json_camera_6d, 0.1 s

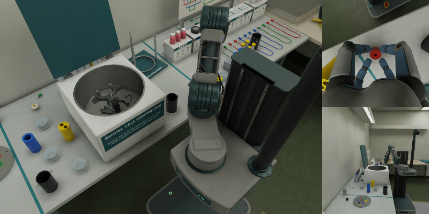R 211 -71 1378, 1 64 77, -88 -37 31, 40, tips 0 -30 157, 29 0 157, 0 29 157, -29 0 157. Base. Camera 1053, -1 -64 -77
{"arm": {"position": [0.211, -0.071, 1.378], "rotation": [-0.480, 0.678, -0.557, -0.877, -0.365, 0.312], "gripper": 0.040, "thumb": [0.000, -0.030, 0.157], "index": [0.029, 0.000, 0.157], "middle": [0.000, 0.029, 0.157], "ring": [-0.029, 0.000, 0.157]}, "base": [0.000, 0.000, 0.000]}

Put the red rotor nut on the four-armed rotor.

{"arm": {"position": [0.212, -0.068, 1.382], "rotation": [-0.480, 0.678, -0.556, -0.877, -0.365, 0.312], "gripper": 0.044, "thumb": [0.000, -0.032, 0.158], "index": [0.032, 0.000, 0.158], "middle": [0.000, 0.032, 0.158], "ring": [-0.031, 0.000, 0.158]}, "base": [0.000, 0.000, 0.000]}
